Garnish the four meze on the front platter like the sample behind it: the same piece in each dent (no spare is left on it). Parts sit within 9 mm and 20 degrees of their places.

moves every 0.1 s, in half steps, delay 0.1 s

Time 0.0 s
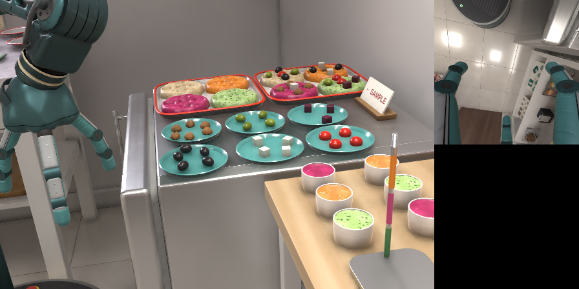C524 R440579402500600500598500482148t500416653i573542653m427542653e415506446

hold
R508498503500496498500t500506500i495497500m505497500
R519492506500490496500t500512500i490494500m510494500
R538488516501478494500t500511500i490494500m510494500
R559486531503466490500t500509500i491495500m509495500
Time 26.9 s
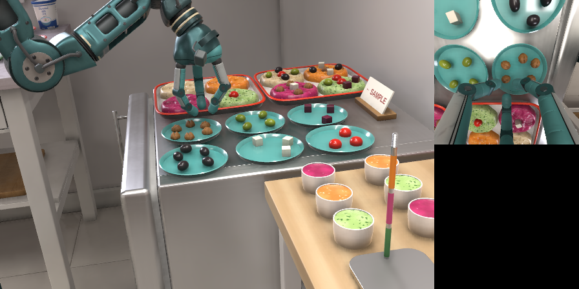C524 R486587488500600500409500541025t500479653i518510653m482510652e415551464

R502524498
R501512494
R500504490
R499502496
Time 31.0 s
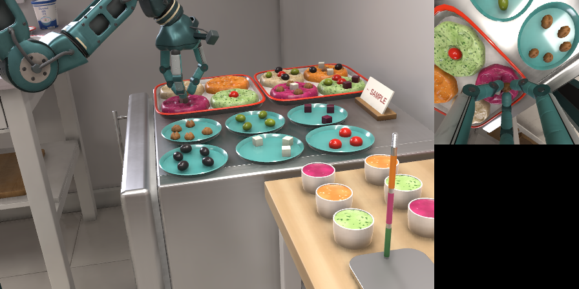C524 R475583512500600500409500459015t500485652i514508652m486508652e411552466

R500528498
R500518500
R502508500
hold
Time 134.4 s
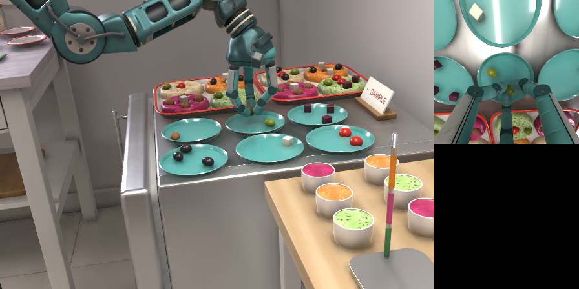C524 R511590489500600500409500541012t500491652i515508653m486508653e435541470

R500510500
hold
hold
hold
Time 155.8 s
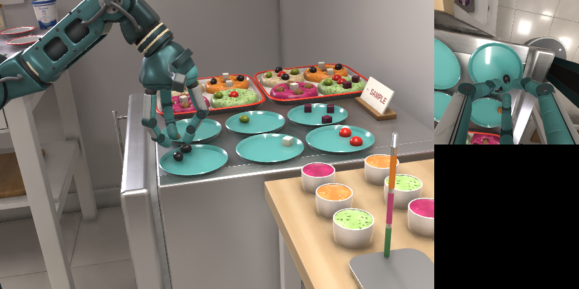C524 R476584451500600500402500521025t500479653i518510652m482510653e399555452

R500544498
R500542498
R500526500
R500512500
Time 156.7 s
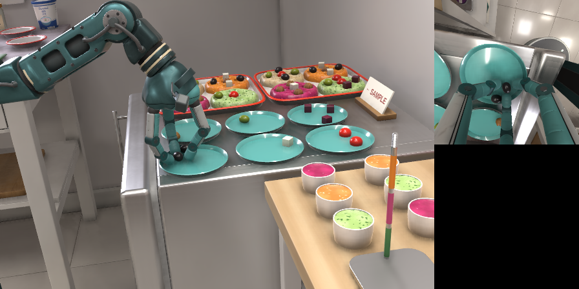C524 R476592451500600500402500521020t500482653i516510652m484509653e396555451

Rt500505500i496498500m505497500
Rt500501499i499499499m502499499
Rt500503498i496497497m505497497
R500498500
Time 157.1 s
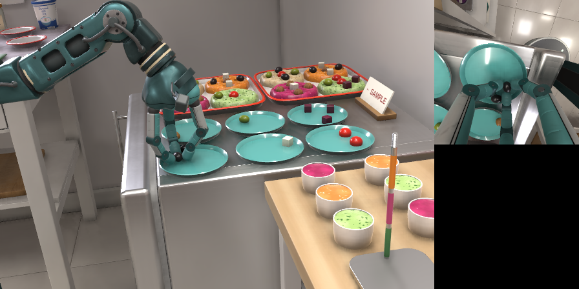C524 R476592451500600500402500521016t500484652i515509652m487508653e396555451

R500486500i496498498
R502472502
R499464514
R498464532
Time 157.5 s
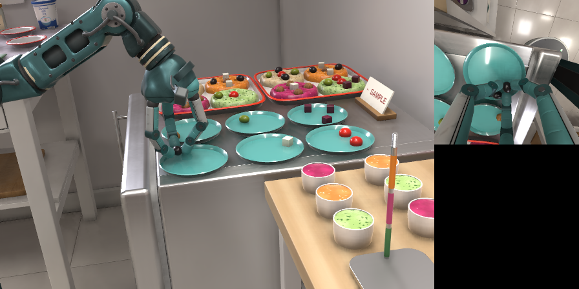C524 R476587452500600500402500521015t500484652i515508652m487508652e398555452

R497470558500502500500
R494478580
R493486597500502500500
R494492605500504500500
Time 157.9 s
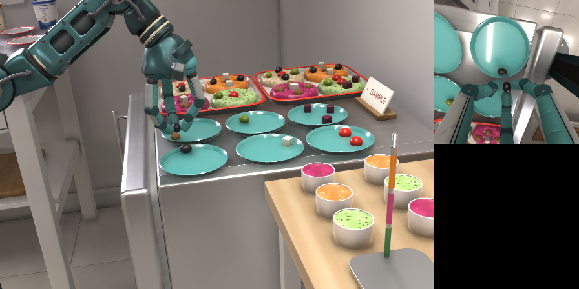C524 R474582468500600500402500522015t500484652i515508652m487508652e401555454

R493496607
R493498607
R493500607502502500500
R491500606502504500500
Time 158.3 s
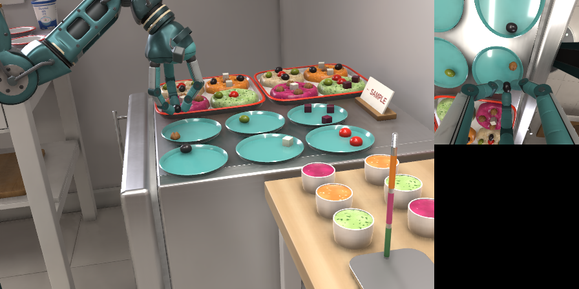C524 R473582490500600500403500524015t500484652i515508652m487508652e407553461

R491500606
R494500605500504500500
R493500607
R491500606502502500500
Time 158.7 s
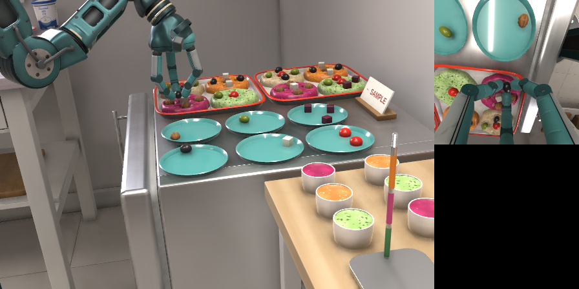C524 R471582513500600499404501527015t500484652i515508652m487508652e413550473

R491500606502502500500
R494500605502504500500
R494500605
R494500605500502500500
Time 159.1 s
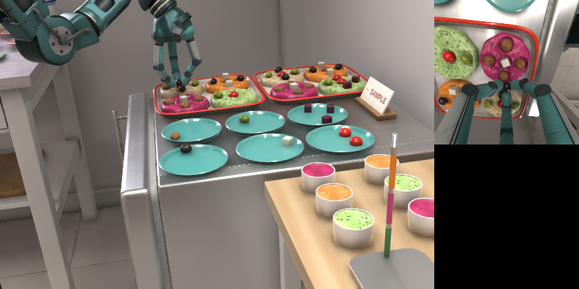C524 R470582536500600500404500529015t500484652i515508652m487508652e417543488

R493500598500502500500
R493500586
R494502562502502500500
R496502540
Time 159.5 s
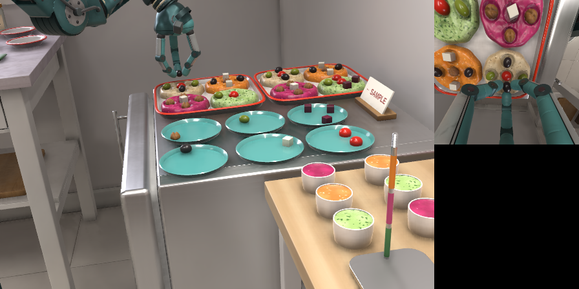C524 R468582554500600499405500530015t500484652i515508652m487508652e420533502

R498502518
Rt500503499i498497499
hold
hold
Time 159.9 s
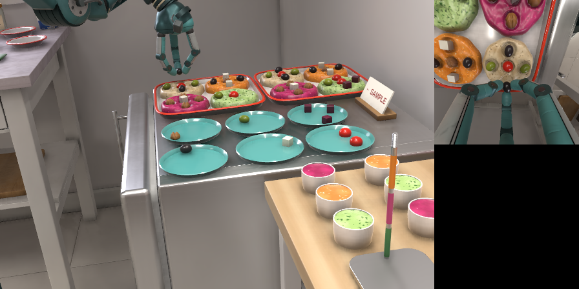C524 R468583556500600500405500530016t500484652i515508652m487508652e420531504

R500514502
R499526504
R500526502
R500518500
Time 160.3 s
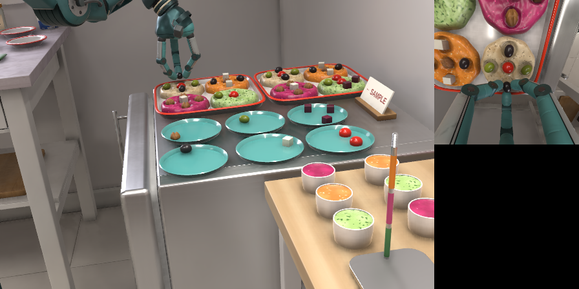C524 R468587557500600500405500530016t500484652i515509652m487508652e420531504

R500510500
hold
Ri497497499
hold
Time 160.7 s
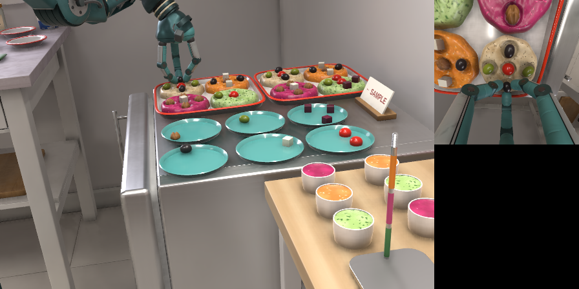C524 R468588557500600500405500530016t500484652i515509652m487508652e420531504

Ri498498499m503498499
Rt500501500i499499500m501499500
R500502500t500499500i501500500m499500500
Rt500498500i501501500m499501500
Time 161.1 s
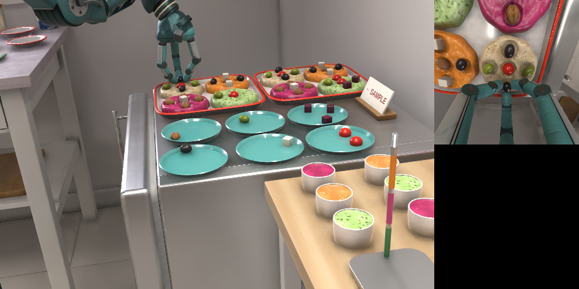C524 R468588557500600500405500530017t500483653i515509653m486508653e420531504

R500498500i502501499m498501499
R500484500t500497500i503501500m498501500
R503470496m497502500
R512472490500502500500i501501500
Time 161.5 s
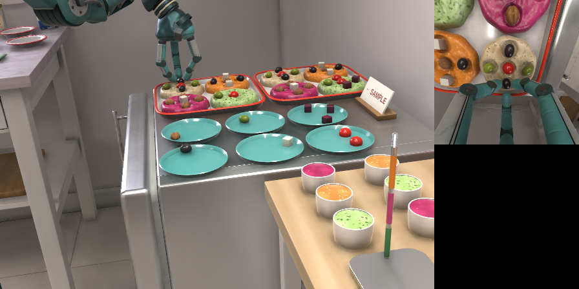C524 R468585557500600500405500530022t500480653i517510652m484509653e420531504

R525482478
R544490464500504498500
R561494451501506496500
R574496443503506494500
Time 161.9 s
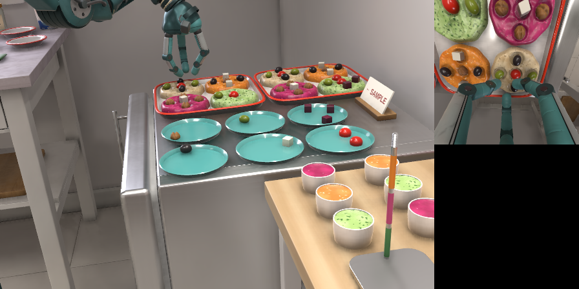C524 R477582550501600500406501533024t500480653i518510652m482510653e424532500

R579498438503506494500
R580500434501506494500
R580500436501506494500
R582500437503506494500
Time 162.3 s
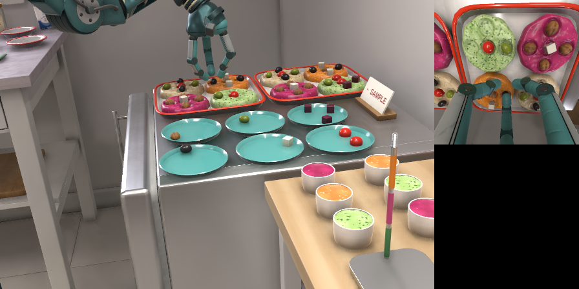C524 R494582537505600502407504538024t500480653i518510652m482510653e431534493

R582500437503508494500
R582500437501508494500
R582498437501506494500
R582498437503506494500
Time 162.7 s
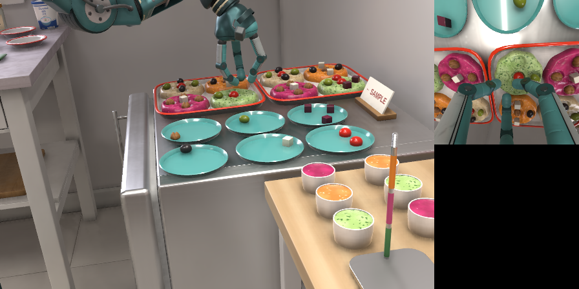C524 R512582523509600503410506542024t500480653i518510652m482510653e439531488

R580500436503506494500
R580500436501506494500
R580502436501506494500
R575502441501506494500
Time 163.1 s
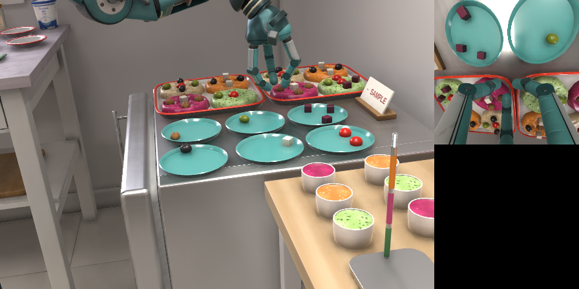C524 R529582510512599505412509546024t500480653i518510652m482510653e449526483

R565504448501506494500
R548508463501506494500
R531512476
R514508489
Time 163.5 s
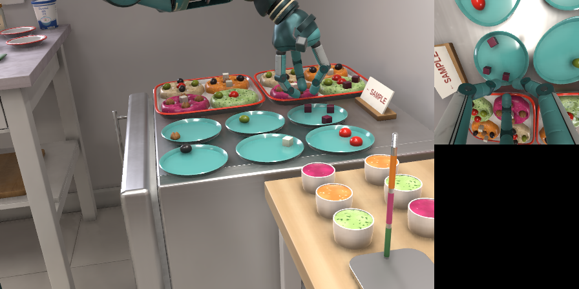C524 R540584501515599505414511550024t500480653i518510652m482510653e456519480

R505502497
hold
hold
R498516500500490498500
R498532502498480498500
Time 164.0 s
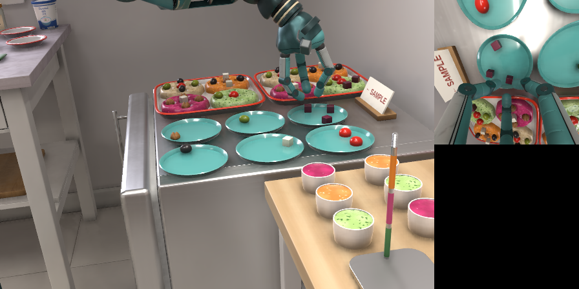C524 R540584501516599505414511549024t500480653i518510652m482510653e456519480

R498534500498484500500
R500522500
R500512500
hold
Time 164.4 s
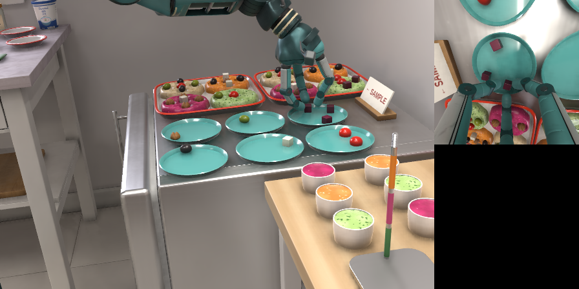C524 R540591501516599505410512541024t500480653i518510652m482510653e457519479

hold
hold
Rt500505500i496498501m505497500
hold
Rt500505500i496498500m505497500
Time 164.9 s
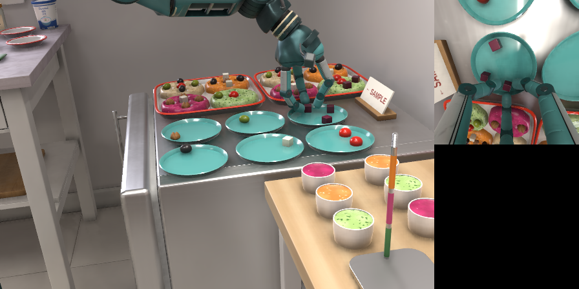C524 R540591501516599506410512541020t500482653i516510653m484509653e457519479

Rt500505500i495497500m505497500
Rt500501499i497498499m502499499
Rt500503498i494497497m505497497
R500494500
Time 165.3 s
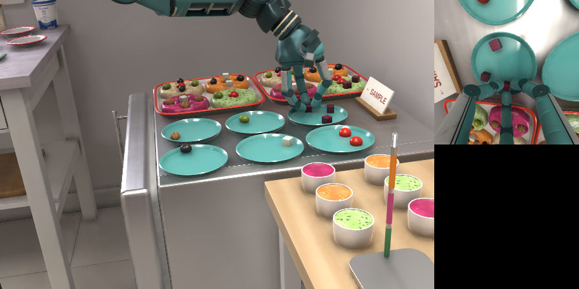C524 R540591501516599506410512541015t500484653i514508654m487508653e457519479

R500478500
R496468501500502500500
R487468506500506502500
R478472510499514504500
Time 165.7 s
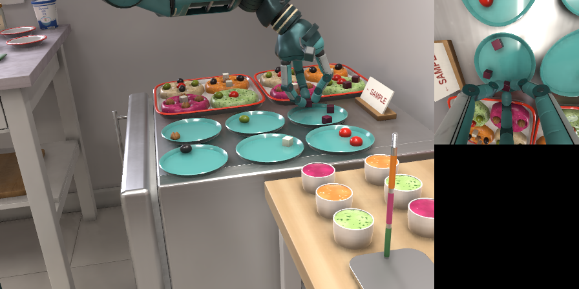C524 R539586501516599505410512542014t500485652i514508653m487507653e454522479

R464480515501522504500
R455488520501528506500
R449492523500532508500
R446496524500534508500
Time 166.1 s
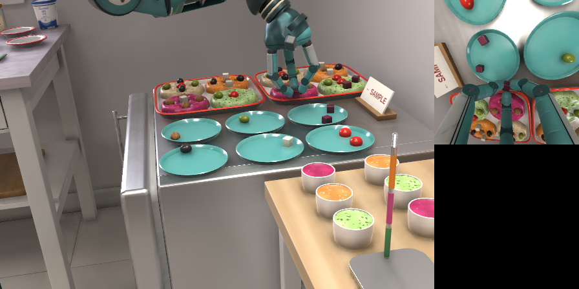C524 R532582504513599504418509557014t500485652i514508653m487507653e451524482

R445498522500534508500
R445500522500534508500
R447500522498532508500
R445500522500532508500
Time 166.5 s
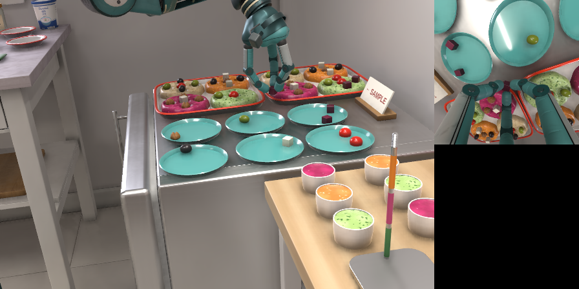C524 R520582509508600501435504575014t500485652i514508653m487507653e447525487

R444500524500534508500
R447500522500532510500
R453498519500530508500
R462498515501524506500
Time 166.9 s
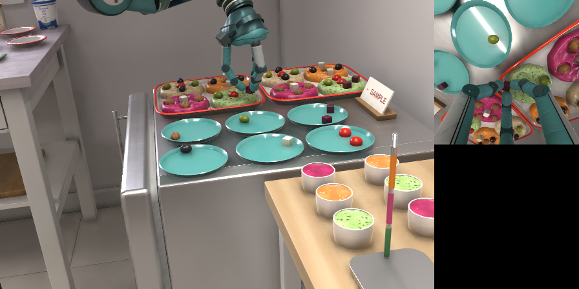C524 R508582514503600500454501589014t500485652i514508653m487507653e445525490

R473500511499516504500
R484498507499508504500
R493498503
hold
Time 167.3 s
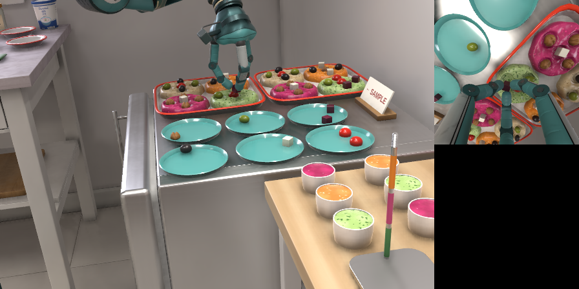C524 R503582516500600500464500593014t500485652i514508653m487507653e444524492

hold
R500516500
R500528500
R498528500500502500500
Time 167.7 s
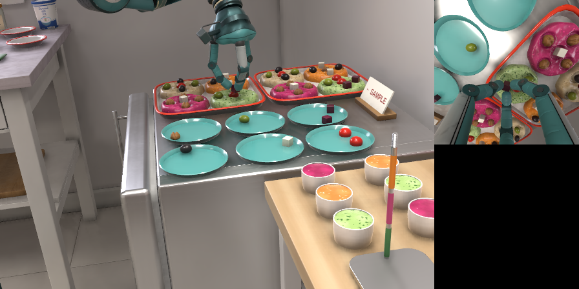C524 R503584516500600500463500593014t500485652i514508653m487507653e445524492

R500518500
R500510500
hold
hold
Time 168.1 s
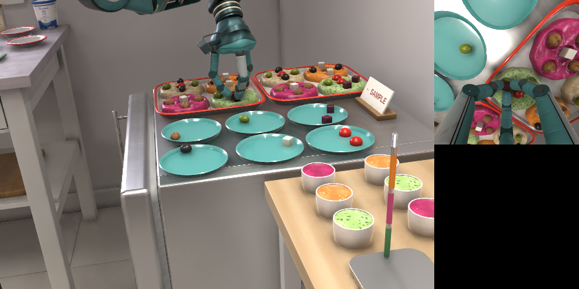C524 R503587516500600500464500593014t500485652i514508653m487507653e445524492

Ri497497498m503498498
R500502500t500501500i499499500m501499500
Rt500499500i501500500m499500500
R500498500t500498500i501501500m499501500
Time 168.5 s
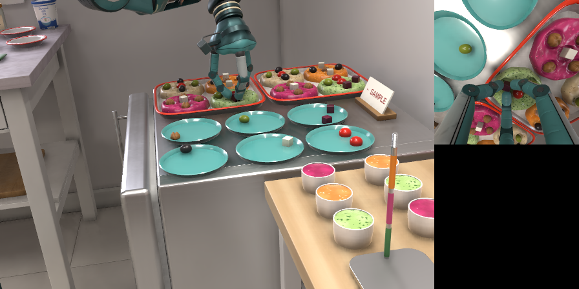C524 R503587516500600500464500593015t500485653i515509653m487507653e445524492

R500484500t500498500i501501500m498501500
R500472498500498500500t500497500i502501500m498501500
R508474491500494500500t500496500i503502500m496502500
R518484481500490500500t500497500
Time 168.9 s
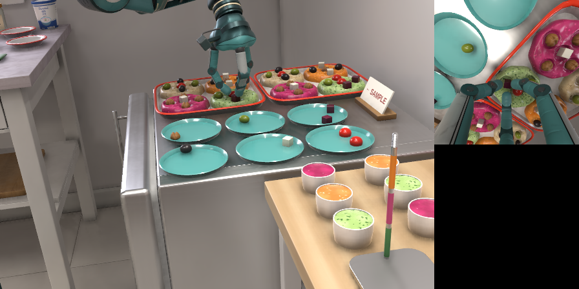C524 R503584516500600500463500593020t500482653i516509653m485509653e444524491

R530488469500482500500i501501499
R543488459500474500500
R551486449500468500500
R554484445500464500500
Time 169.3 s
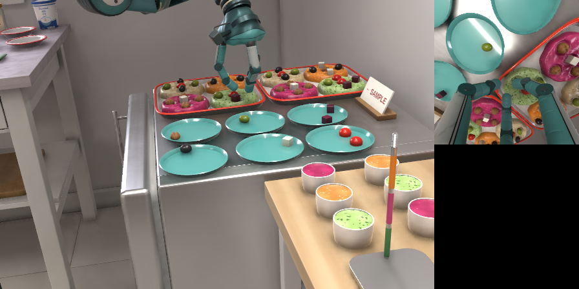C524 R510581509500600500450500586025t500479653i518510652m482510653e447525486

R554484443500464500500
R556484446500464498500
R556482446500466498500
R554482445500466500500
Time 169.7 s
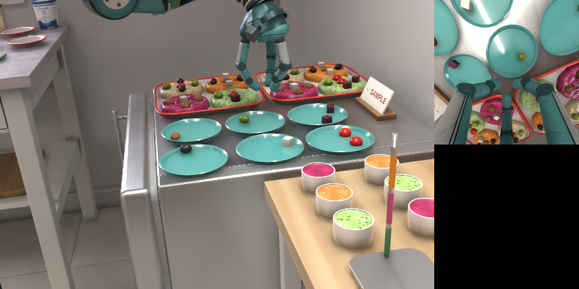C524 R522577497500600500429500570025t500479653i518510652m482510653e451525479

R556482444500464500500
R556484444500464498500
R556484444500464498500
R556482446500464498500
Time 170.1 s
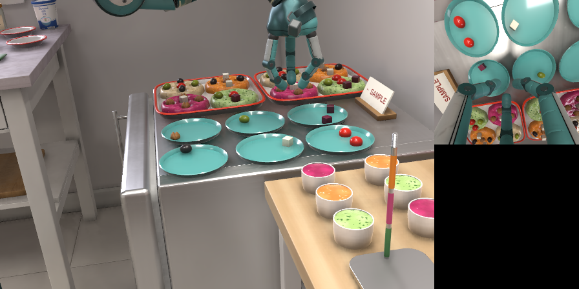C524 R534574485500600500413500549025t500479653i518510652m482510653e457522472

R554482445500466500500
R554482445500466500500
R551484449500468498500
R546486454500470498500
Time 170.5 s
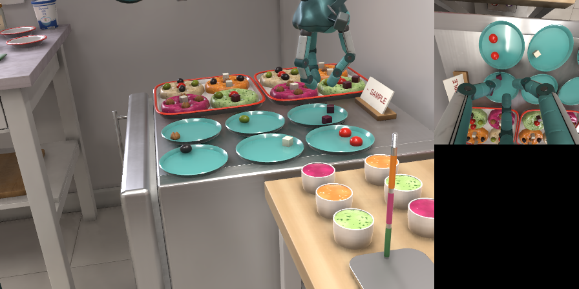C524 R545570474499600500403499526025t500479653i518510652m482510653e465513464

R533490466500478500500
R521492478500486500500
R510496490500494498500
hold
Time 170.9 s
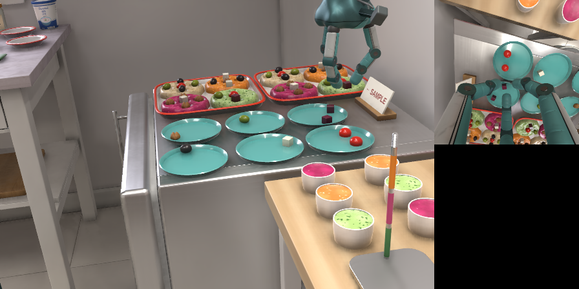C524 R552568467499600500401499511025t500479653i518510652m482510653e469507461

hold
hold
R500504502
R500518502e500518500
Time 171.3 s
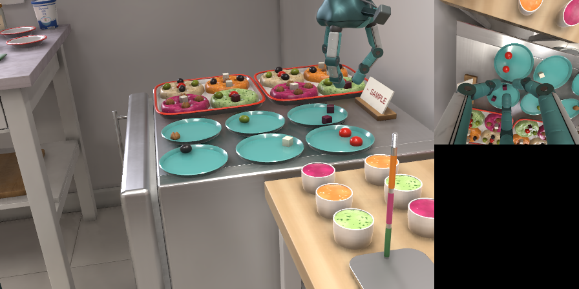C524 R552568467500600500401500511025t500479653i518510652m482510653e469507461

R500534500e500536500
R498548500e500546500
R500552500e500540500
R500548500e502538500
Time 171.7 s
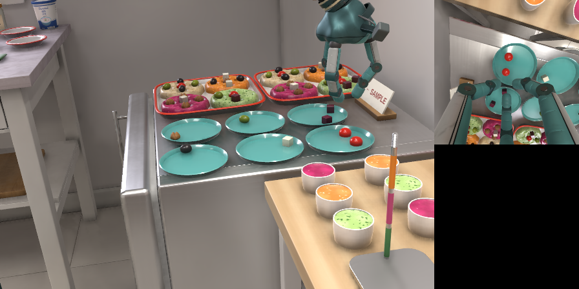C524 R552578467500600500401500511025t500479653i518510652m482510653e469515461

R500540500e502540500
R500530500e500542500
R500518500e500534500
hold
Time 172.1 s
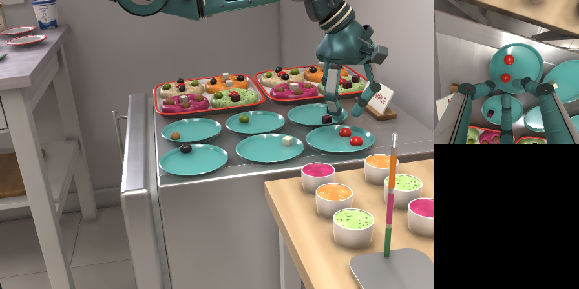C524 R552585467500600500401500512025t500479653i518510652m482510653e469523461

hold
hold
hold
R500518502
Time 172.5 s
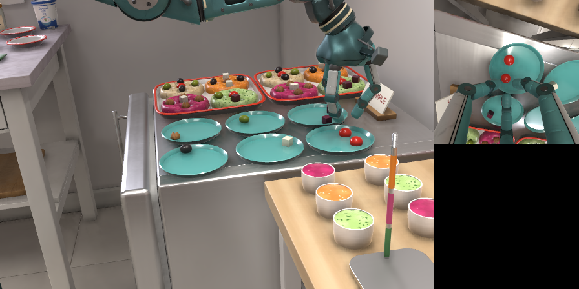C524 R552584467500600500401500511025t500479653i518510652m482510653e469523461

R500536502500498500500
R500536502
R500524500
R494512501
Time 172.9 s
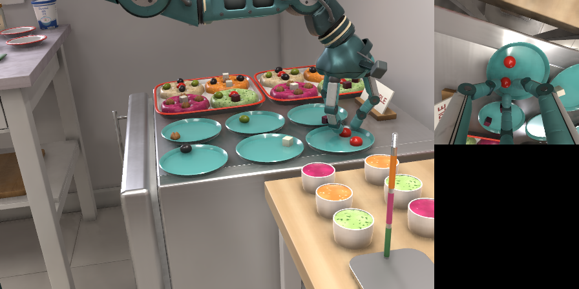C524 R552591467500600500401500511025t500479653i518510652m482510653e469522461

R490506500
R496504501
R504504499
R506504499
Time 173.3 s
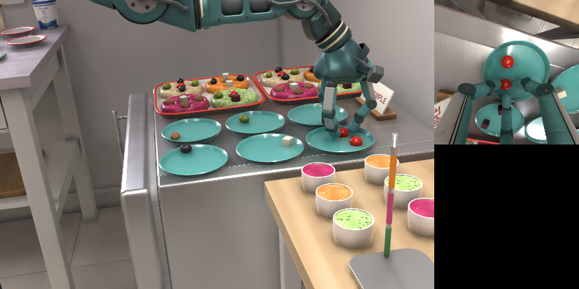C524 R551592468500600500401500511025t500479653i518510652m482510653e469523461

R502506498
hold
hold
hold
Rt500505500i496498500m505497500
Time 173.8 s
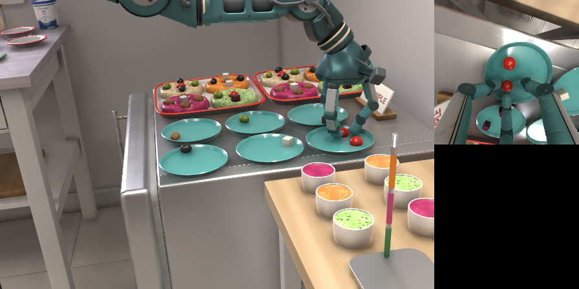C524 R551592467500600500401500511025t500479653i518510652m482510653e469522461

hold
Rt500505500i496498500m505497500
Rt500501500i499500500m505497500
Rt500502499i498499499m502499499
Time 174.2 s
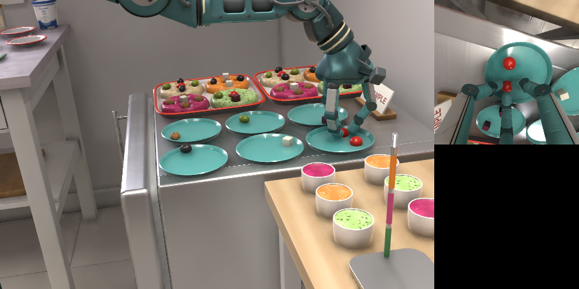C524 R551592467500600500401500511017t500483653i516509653m487508653e469522461

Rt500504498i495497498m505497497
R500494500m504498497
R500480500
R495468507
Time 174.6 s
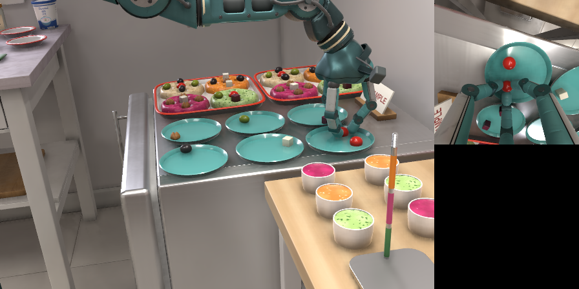C524 R551591467500600500401500511015t500484653i515509653m487507652e469523461

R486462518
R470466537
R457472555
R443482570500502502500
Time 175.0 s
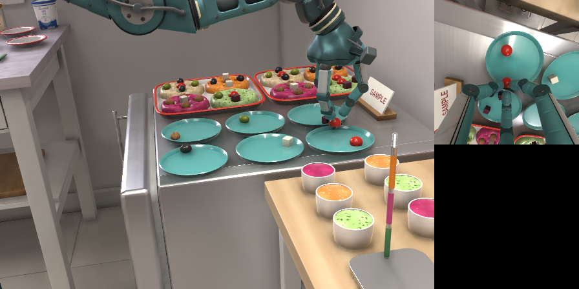C524 R546584474501600500401501511009t500487651i512507651m490506651e463532464

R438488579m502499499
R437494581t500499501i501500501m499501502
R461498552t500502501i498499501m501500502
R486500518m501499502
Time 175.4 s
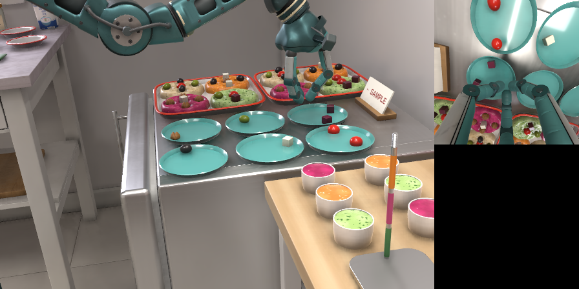C524 R534582489500600500401500512009t500487652i511507652m490506652e455540472

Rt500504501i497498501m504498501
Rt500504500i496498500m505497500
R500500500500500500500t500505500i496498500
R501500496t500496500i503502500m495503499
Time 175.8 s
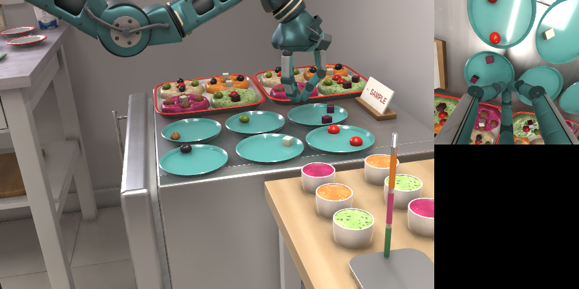C524 R534582489500600500401500512001t500491653i508505653m493504654e455540472

R509500485t500490500i509505500m490506499
R521500465500502498500t500488499i510506499m489506499
R536500444501504496500t500492500
R546500423501504496500i504502500
